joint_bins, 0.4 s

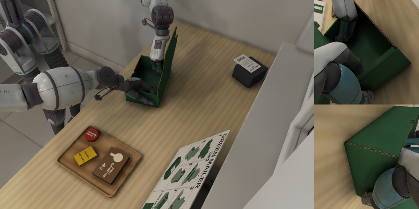R joints 53 43 -85 101 5 -26 -25, 650 -61 35, 85 -6 -52, -9 96 -25, 5, tips 18 50 153, 29 77 153, 6 74 153. L joints 56 48 -76 97 70 -48 -43, 606 169 32, 18 19 -97, -13 98 17, 11, tips 22 -44 151, 29 -76 153, 6 -76 153. Torso joints 566. Base. Camera 945 -738 928, -23 59 -78, 92 39 2

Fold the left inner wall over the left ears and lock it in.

128 128 128 128 128 128 128 0 128 128 128 128 128 128 128 128 128 128 128 128 128 128 128 128 43 128 132 129 128 126 129 128 126 129 128 128 128 128
